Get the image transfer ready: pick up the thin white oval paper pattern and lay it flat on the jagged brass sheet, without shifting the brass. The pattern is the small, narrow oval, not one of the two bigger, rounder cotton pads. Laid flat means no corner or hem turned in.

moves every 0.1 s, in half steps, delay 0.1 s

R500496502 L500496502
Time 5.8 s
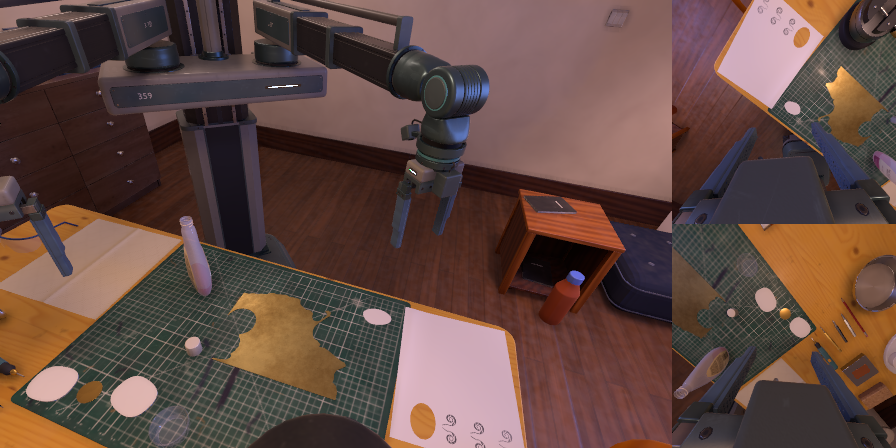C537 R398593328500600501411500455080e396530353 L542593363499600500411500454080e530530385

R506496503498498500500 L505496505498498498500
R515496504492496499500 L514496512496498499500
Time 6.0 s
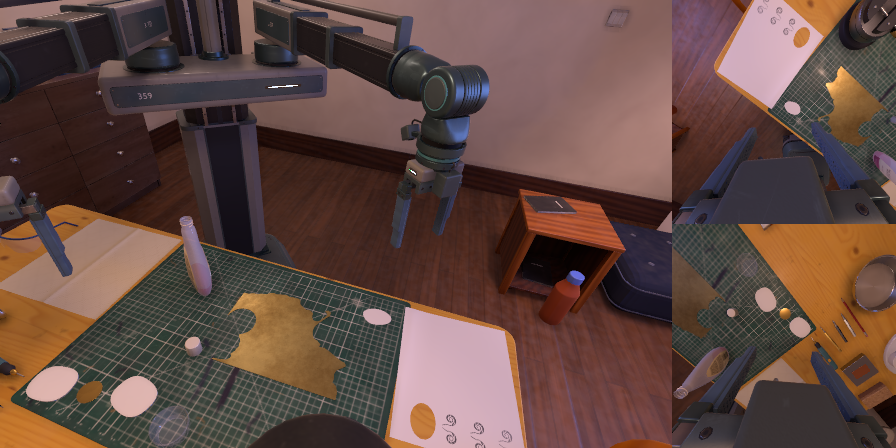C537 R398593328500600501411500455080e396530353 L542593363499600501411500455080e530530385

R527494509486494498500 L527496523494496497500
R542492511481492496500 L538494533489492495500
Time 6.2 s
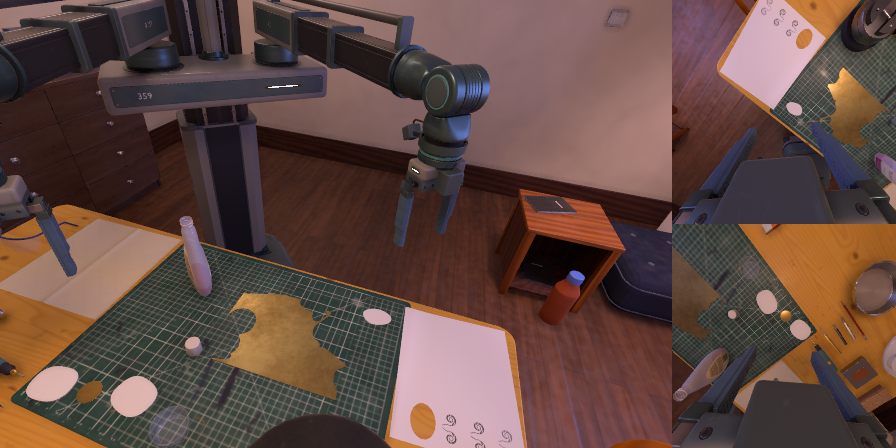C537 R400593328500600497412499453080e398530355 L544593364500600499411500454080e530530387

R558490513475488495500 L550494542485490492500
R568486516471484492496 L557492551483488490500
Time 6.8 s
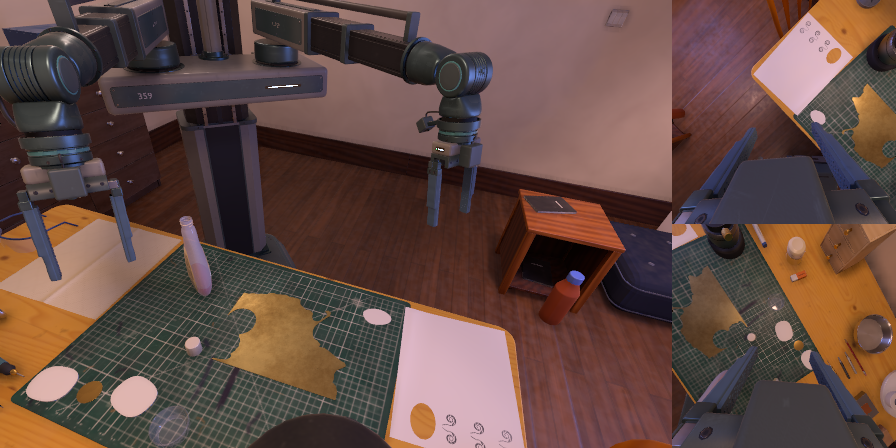C537 R422589333511594468420490441076e409530376 L562592380512598482418499443080e538530409

R583468522474480483500 L554484562484486488500
R588464523475478481496 L550482564484488486500
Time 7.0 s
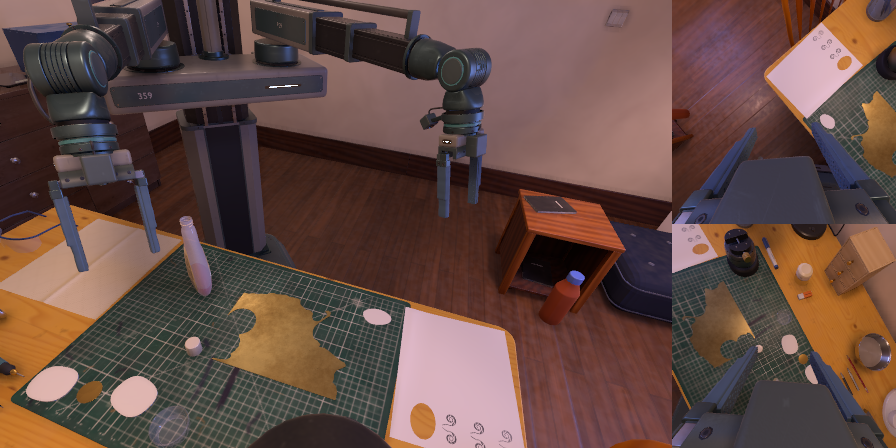C537 R431586335519590460424488437076e412530383 L568590386517596477421499439080e540530418

R588462525475478481500 L546480565484488486500
R590460527477478479494 L546478565484488486500
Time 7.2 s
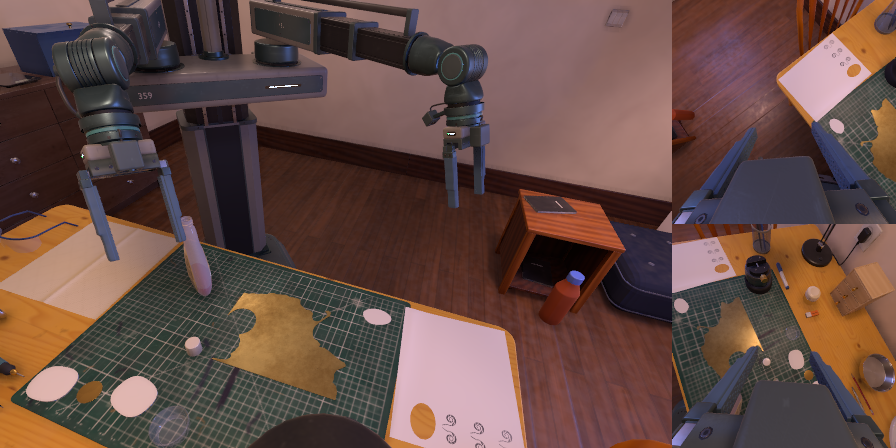C537 R441583337528584454428487432076e415530389 L573589393523593472424500435080e541530427

R594460528481478478500 L544478565484488486500
R599458530483476478500 L541476567486486484500
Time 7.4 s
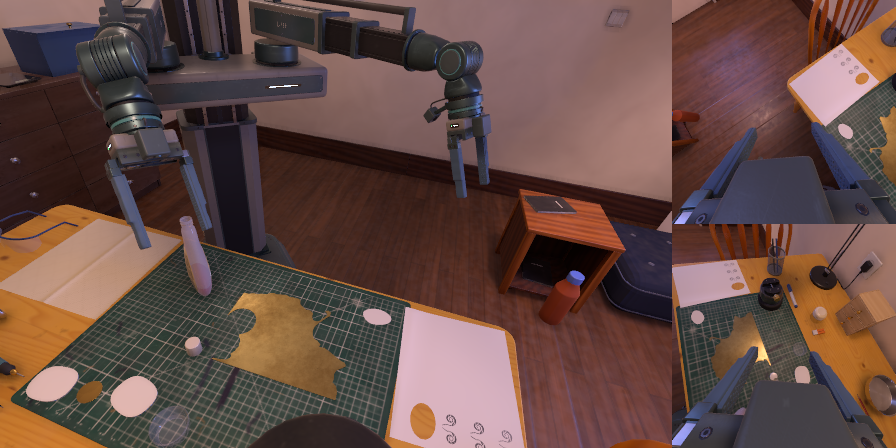C537 R451579340538578450433486427070e418530394 L578587400529590468427499432080e542530436

R601458532485474478500 L539474570486486484500
R601458532487474477497 L535474570486488484500
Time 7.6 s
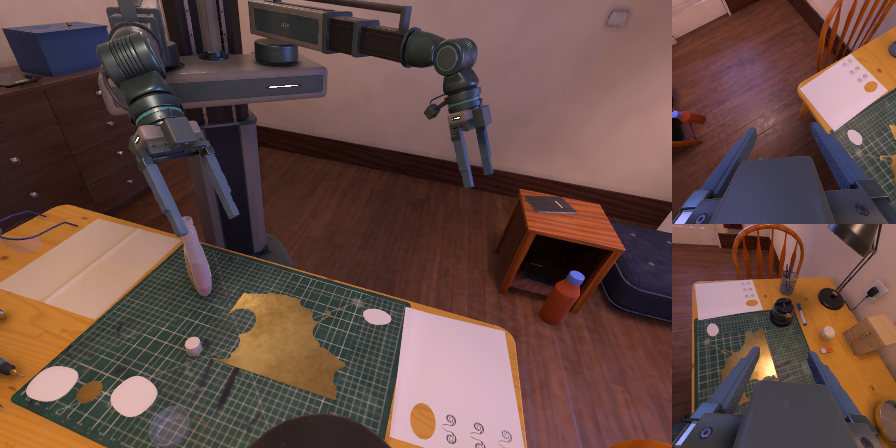C537 R462575343548571450439486422070e421530397 L583584407536587465431500428080e541530444

R601458532489474477500 L533472572486488484500
R601460536493474479500 L531470573486486484500
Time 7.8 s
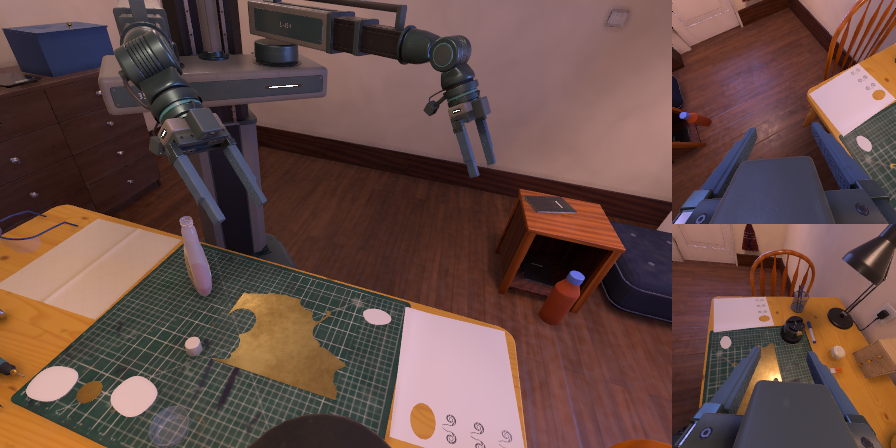C537 R473571346559565451445487417067e425530399 L587582415542582462434500425080e541530453

R600464538496474480500 L527468573488486483500
R601466538498474482497 L524468576488488483500
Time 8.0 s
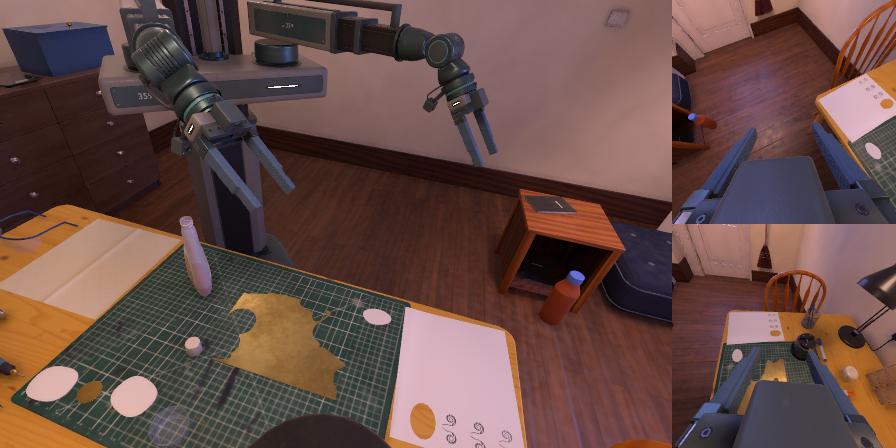C537 R482568349566560455451489414067e429530400 L590580421547579461437499423080e539530461

R601470538500476484500 L522466576488488483500
R602474540502474486500 L520464576488486483500
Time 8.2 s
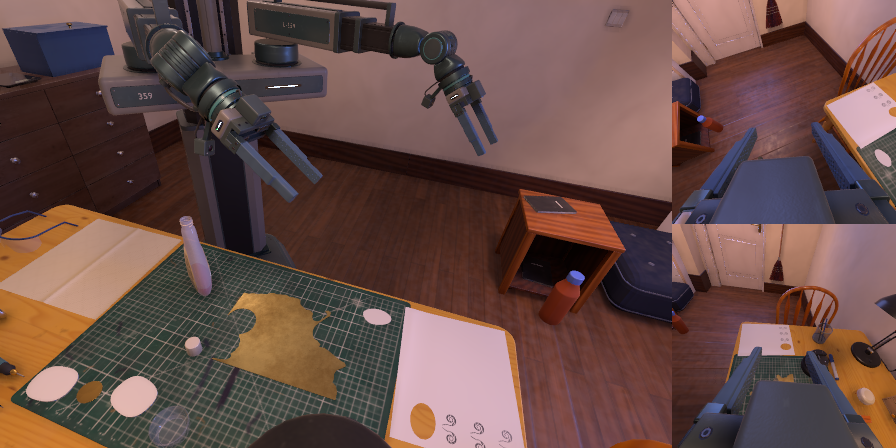C537 R496564353575554462460491409064e435530399 L593576431555573459441499419080e538530468

R600476540504474487500 L516464577490486481500
R600480540505476489497 L512462577490488481500
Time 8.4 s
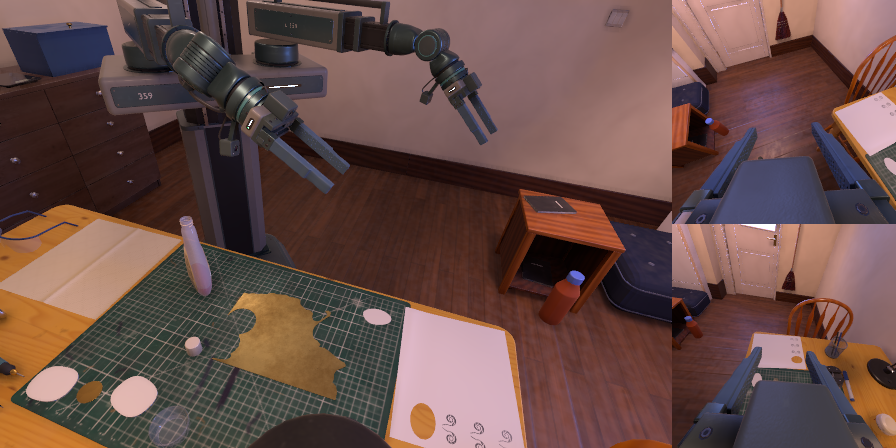C537 R507562358581551470469494405064e441530398 L595573439562567459445499416080e535530476

R590486539505478493500 L507464572490488483500
R577488533505480495500 L504468562492490487500
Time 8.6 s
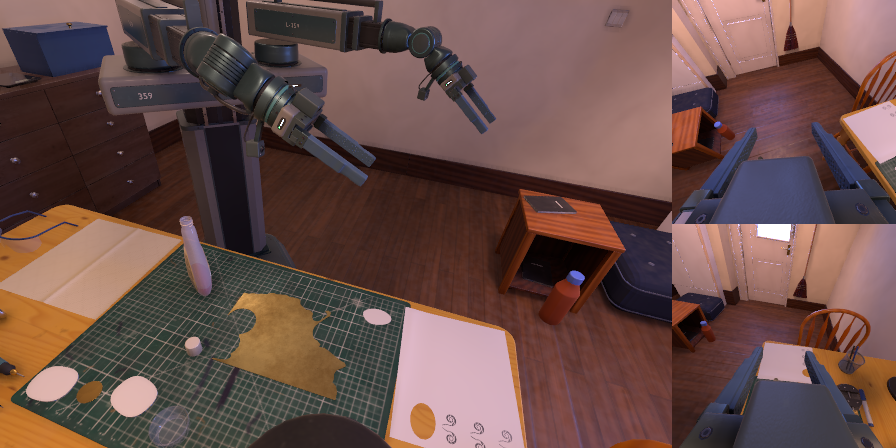C537 R518561362585548478477497403061e449530396 L597569447568561459449500414080e532530483

R558492525504484498500 L502474546495492489500
R539494519504490498500 L500480532497494492500
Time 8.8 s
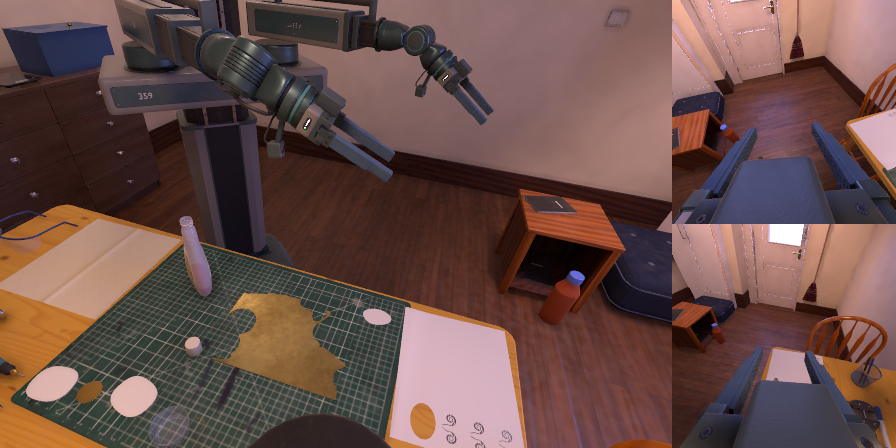C537 R526560365587547485484499401061e455530395 L597566453572557460452499412080e530530488

R520494512502494500500 L500488518
L499492508500498498500
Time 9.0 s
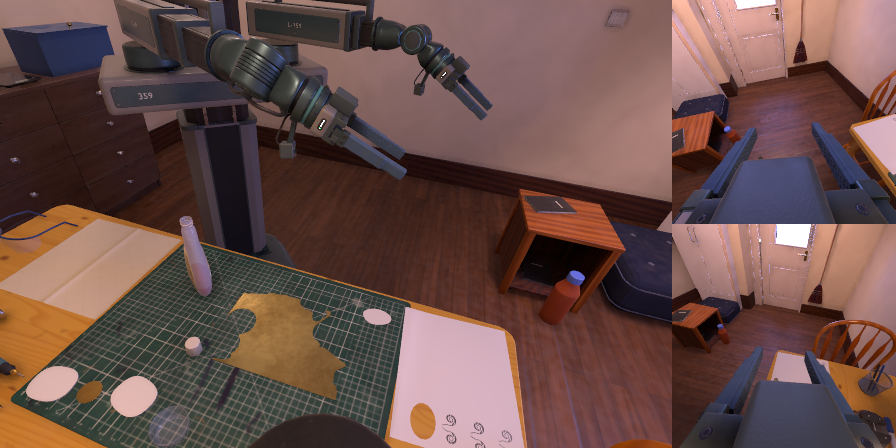C537 R529560366587547488486500401061e459530394 L597565455574555461453500412080e528530491

hold
hold
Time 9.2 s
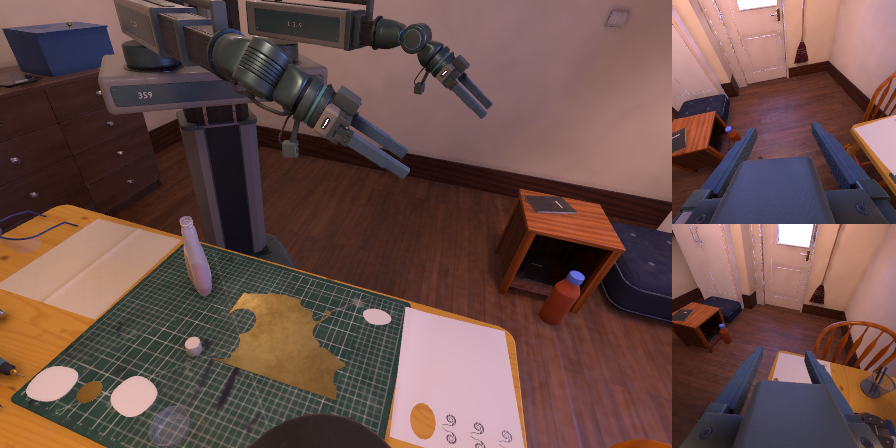C537 R530560367587547489488500401061e460530393 L598564456574555461454500411080e528530492

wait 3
R496496500500500498500 L496498502
L494498503
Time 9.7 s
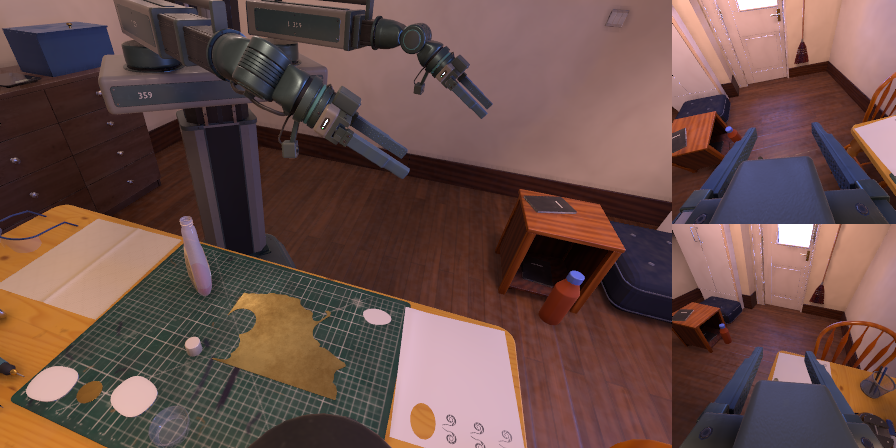C537 R530560367587547489488500401061e460530393 L597564456574555462454500411080e528530491

R496498502
hold
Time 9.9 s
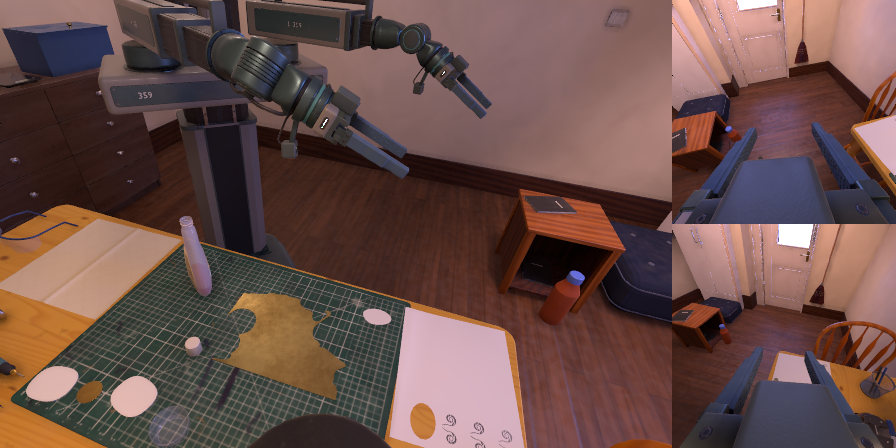C537 R530559366588547489488500401061e460530393 L597564456574555462454500411080e527530492

hold
hold
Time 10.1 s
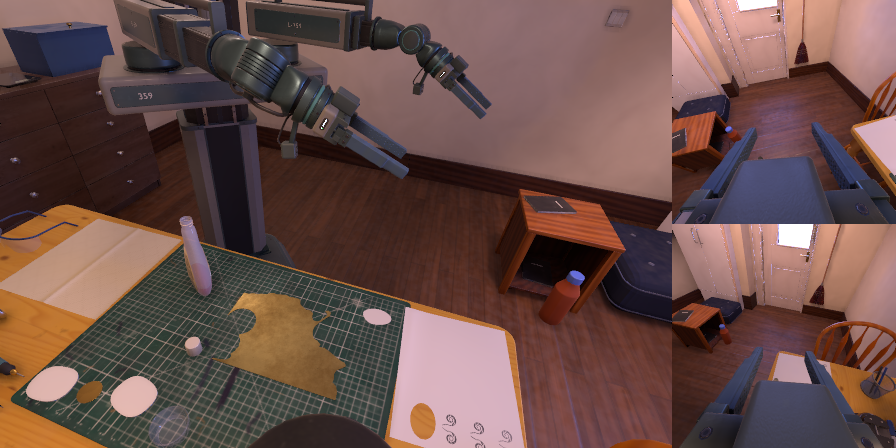C537 R530560367588547489488500401061e460530394 L597564456575554461454500411080e527530492

R498500500 L498500500
R498508500e500510500 L498506500e500510500
R496516502e500520502 L498516502e500520500
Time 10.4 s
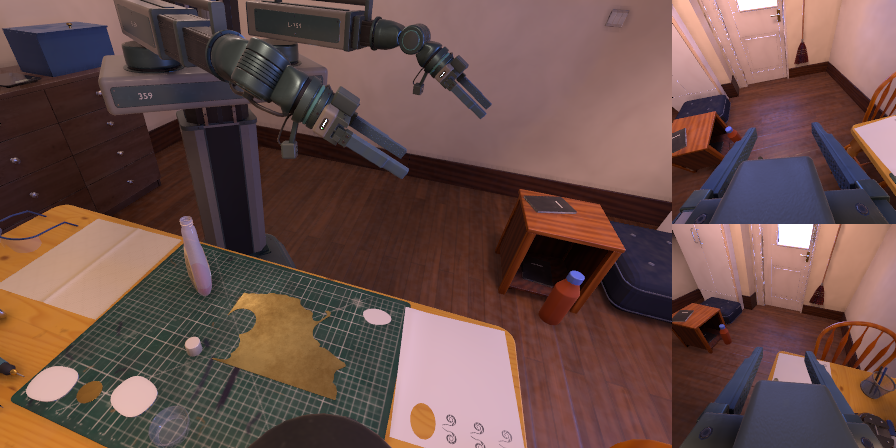C537 R530560367588547489488500401061e460530393 L597565456575554461454500411080e527530492

R496524502e500528502 L498524502e500528500
R498532502e500536500 L498532502e500536500
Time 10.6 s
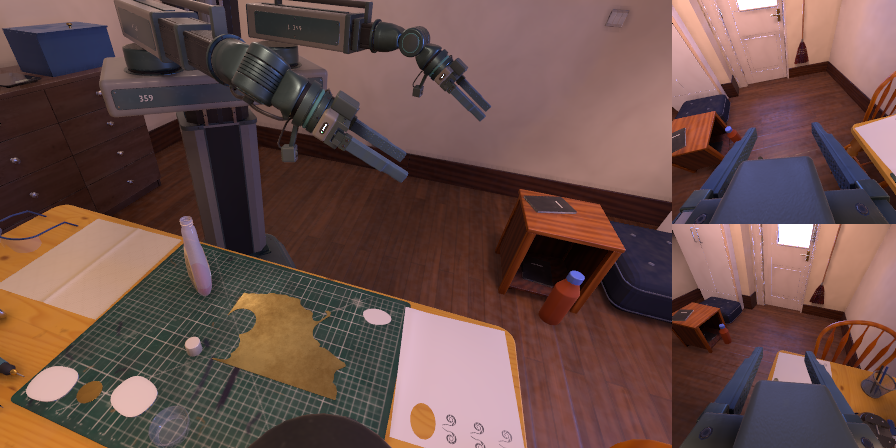C537 R530562367588547489488500401061e460532393 L597567456575554461454500411080e527532492

R498540500e502540500 L498538500e500540500
R498546500e502544500 L498546500e502544500
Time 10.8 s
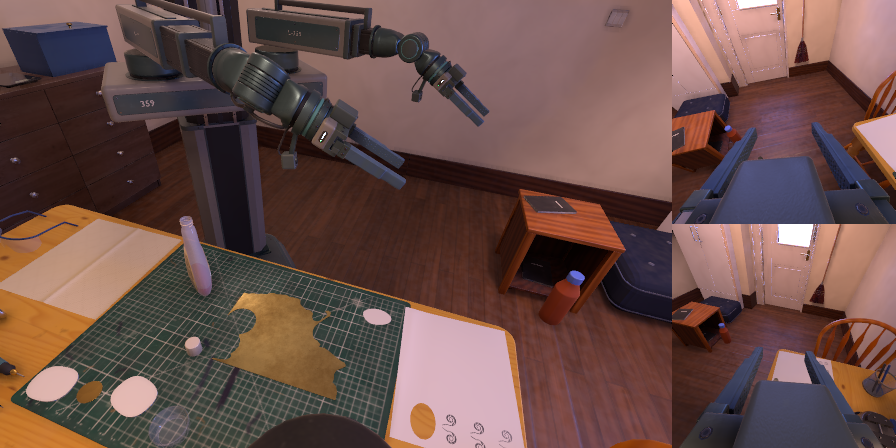C537 R530565367588547489488500401061e459536394 L597570456575554461454500411080e527536492

R498552500e504544500 L498552500e504544498
R498554502e504544500 L498554502e504544498
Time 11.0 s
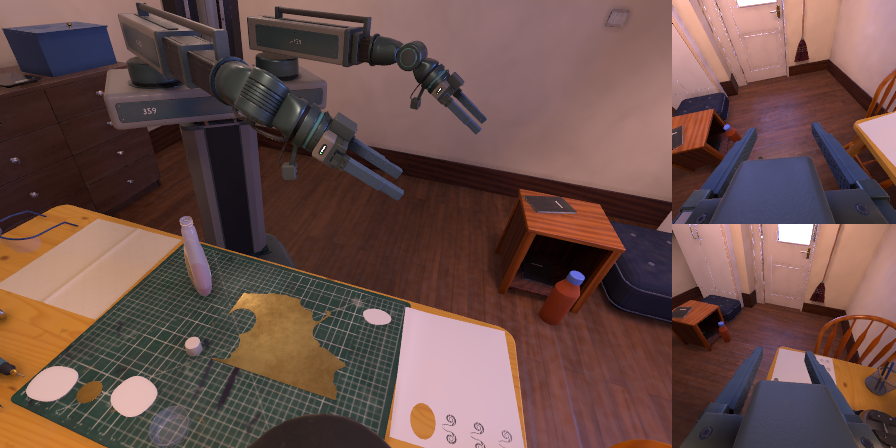C537 R530571367588547489488500401061e460541393 L597575456574555462454500411080e527541492

R498552502e504544501 L498552502e504544500
R498546502e500544502 L498546502e500544500
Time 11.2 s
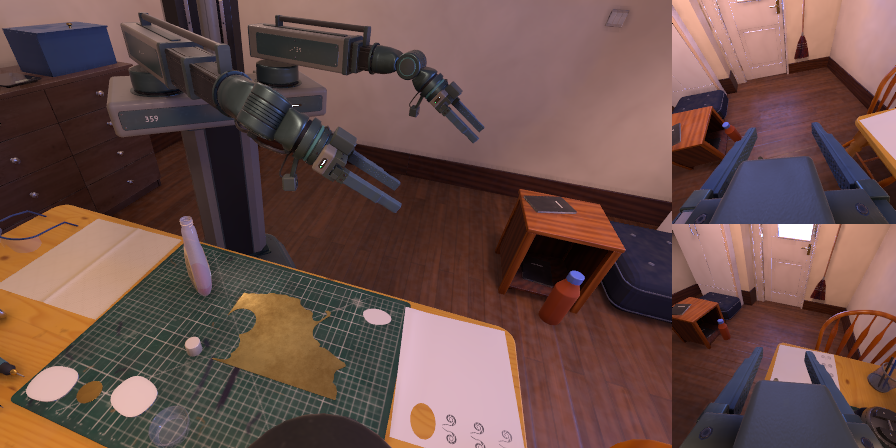C537 R530575366587548489488500401061e460546393 L597580456574555462454500411080e528546491

R498548500e500544500 L498546500e500544500
R498546500e500544500 L496546500e500544500
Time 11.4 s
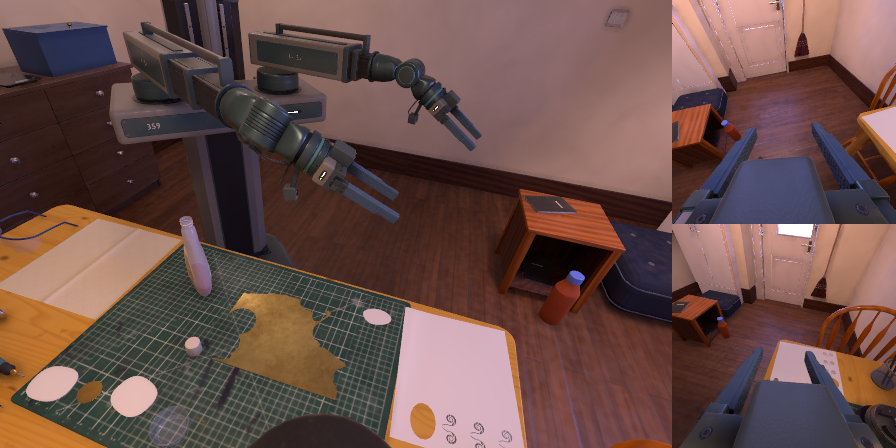C537 R530580367587548489488500401061e460551393 L597585456574556462454500411080e528551491

R498546500e500544500 L496546502e500544500
R496546502e500544502 L498546502e500544500
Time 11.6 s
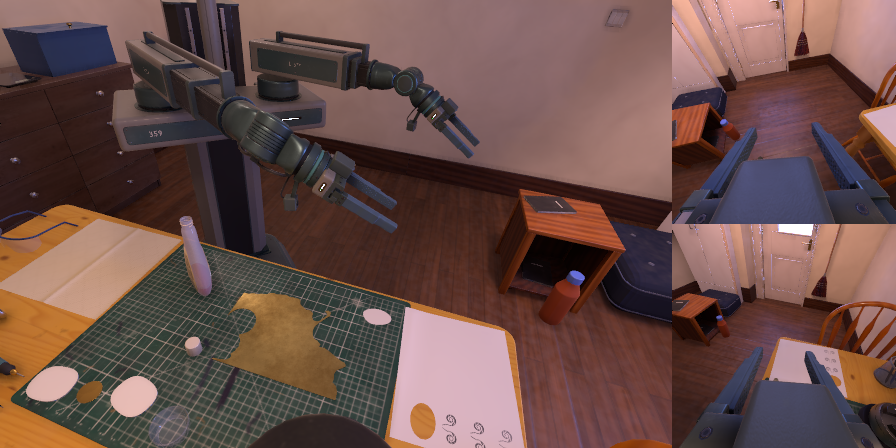C537 R530586367587548489488500401061e460556393 L597591456574556462454500411080e528556491

R498546502e500544502 L498546502e502544500
R498546502e500544500 L498548500e502544500
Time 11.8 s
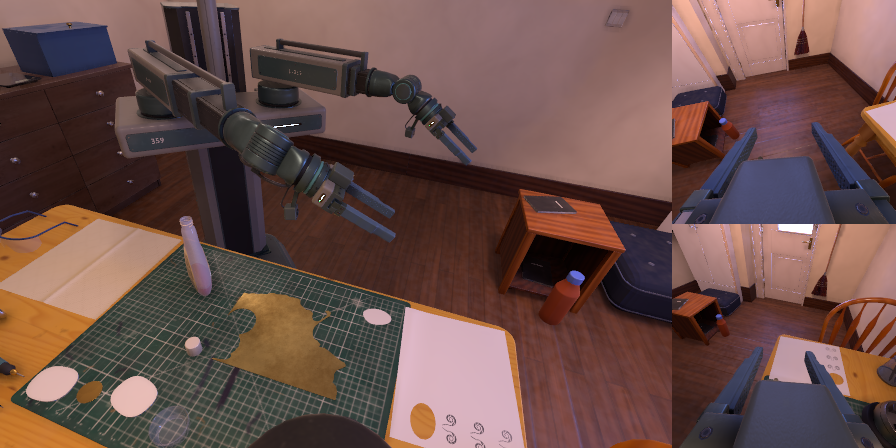C537 R530591367587548489488500401061e460561393 L597596456574556462454500411080e528561491

R498548500e502544500 L498548500e502544500
R498548500e502544500 L498546500e502544500
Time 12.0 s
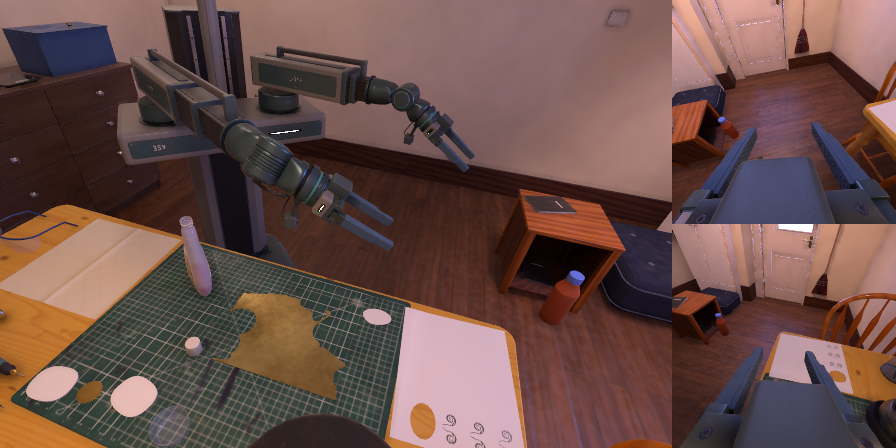C537 R530595367587548489488500401061e460566393 L597600456574556462454500411080e528566491

R498548500e502544500 L498546502e500544500
R498548502e500544502 L498548502e502544500
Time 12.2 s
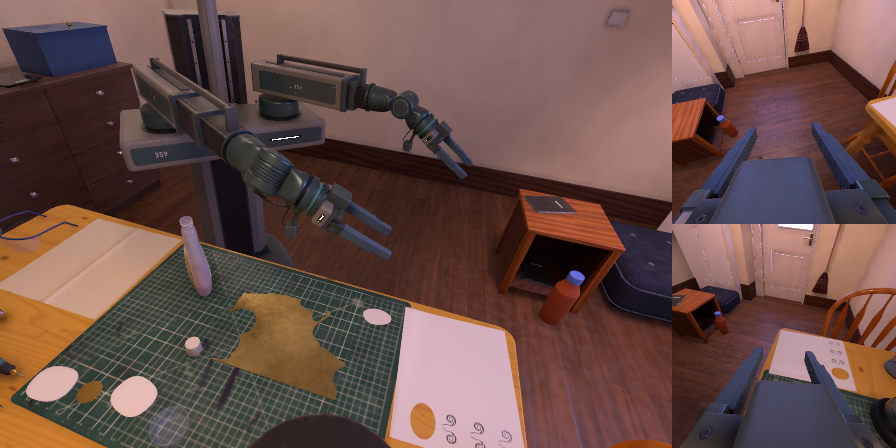C537 R530601367587548489488500401061e460571393 L597606456574556462454500411080e528571491

R498546502e500544502 L498548502e502544500
R498546502e500544502 L498546500e500544500
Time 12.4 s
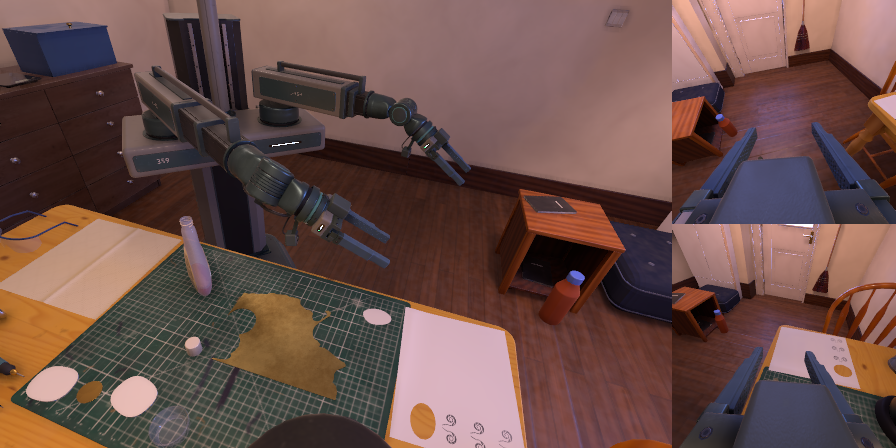C537 R530606367587548489488500401061e460576393 L597611456574556462454500411080e528576491

R498546500e500544500 L498544500e500544500
R498548500e500544500 L498546500e502544500
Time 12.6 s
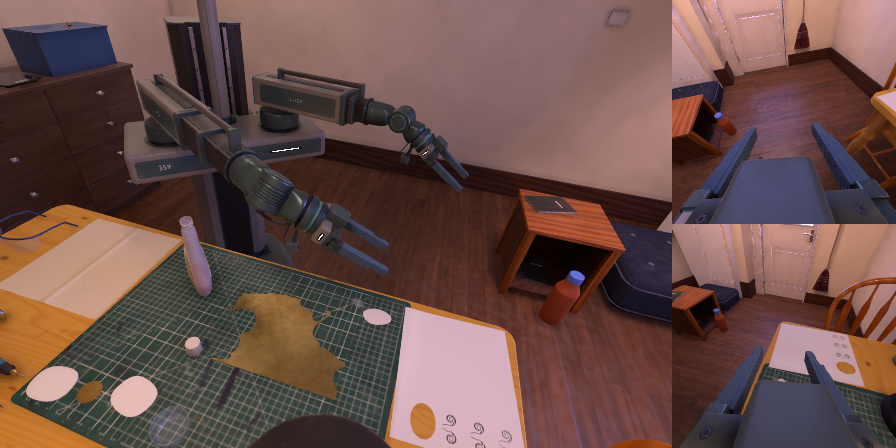C537 R530611367587548489488500401061e460581393 L597616456574556462454500411080e528581491

R498546500e500544500 L498546502e500544500
R498546502e500544502 L498546502e500544500
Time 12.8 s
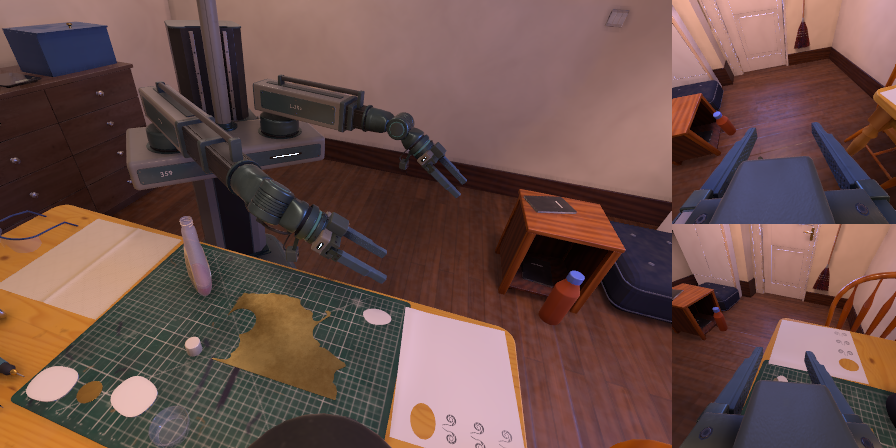C537 R530616367587548489488500401061e460586393 L597621456574556462454500411080e528586491

R498548502e500544502 L498548502e502544500
R498546500e500544500 L498546500e502544500
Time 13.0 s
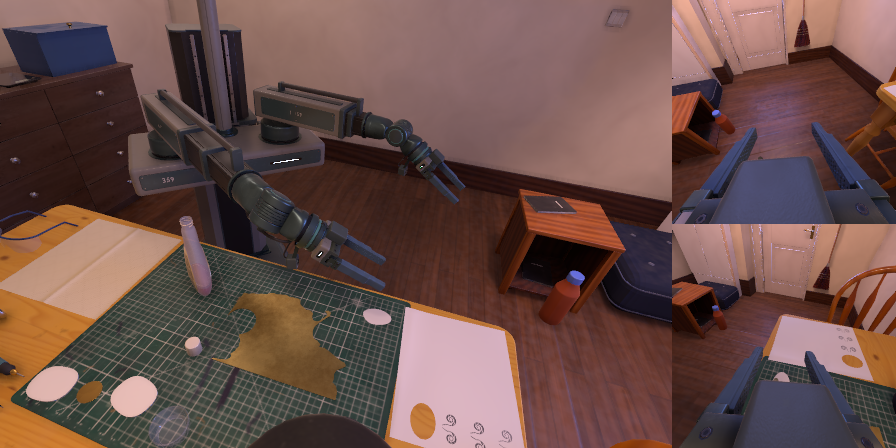C537 R530621367587548489488500401061e460591393 L597626456574556462454500411080e528591491

R498546500e500544500 L498546500e502544500
R498546500e500544500 L498546500e500544500
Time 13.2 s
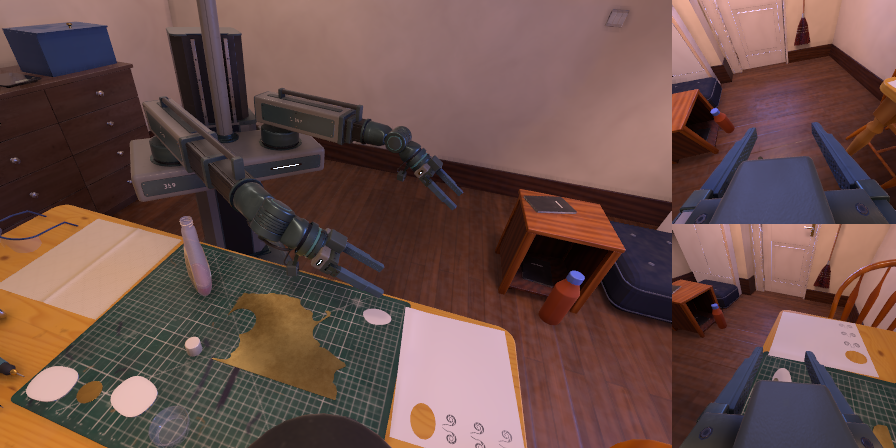C537 R530626367587548489488500401061e460596393 L597631456574556462454500411080e528596491

R498544502e500544502 L498544500e500544500
R498540502e498544502 L498540500e498544502
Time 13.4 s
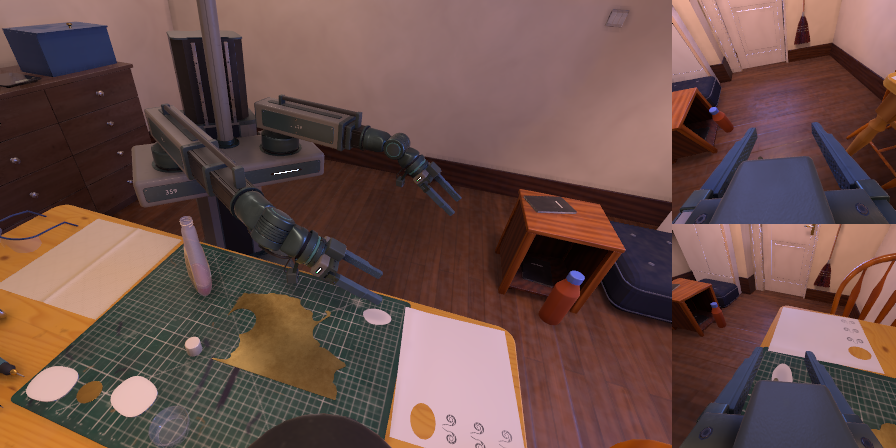C537 R530631367587548489488500401061e460601393 L597636456574556462454500411080e528601491

R498534500e496542502 L498534502e496542502
R498524500e498532500 L498524502e498532502
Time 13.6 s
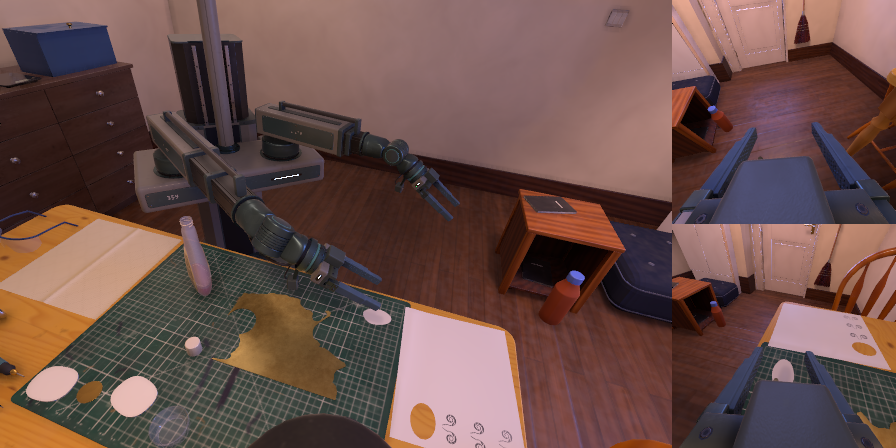C537 R530635367587548489488500401061e460606394 L597639456574555462454500411080e527606491

R498514500e500518500 L498514502e500518500
R498506502e500508502 L498504500e500508500
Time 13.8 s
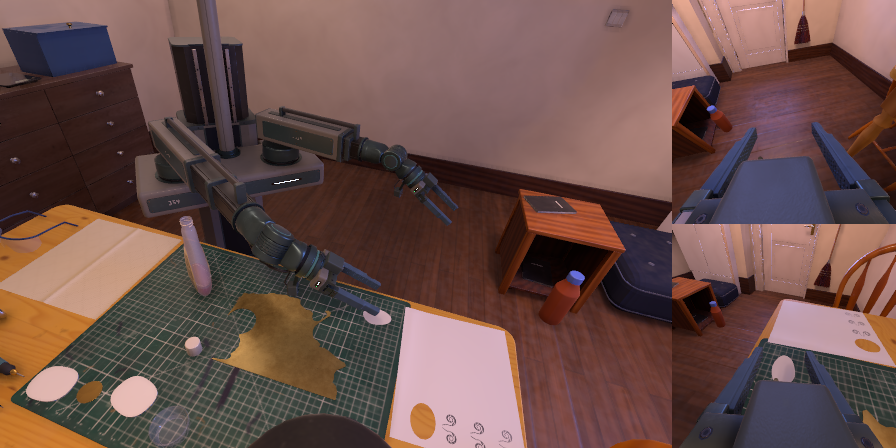C537 R530639367588547489488500401061e460610393 L597644456575554461454500411080e527610492

hold
hold
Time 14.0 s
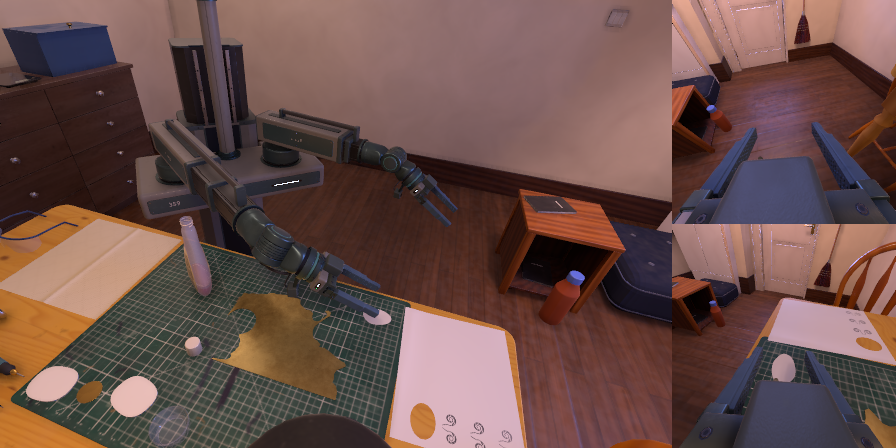C537 R530640367588547489488500401061e460611393 L597645456575554461454500411080e527611492

hold
R500500500500500502500
R502502500
